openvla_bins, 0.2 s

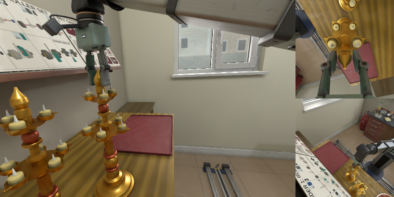R -135 -51 371, 6 97 25, -85 -8 51, 37. Camera 403, -6 -97 -25

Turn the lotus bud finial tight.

128 128 128 123 48 106 97
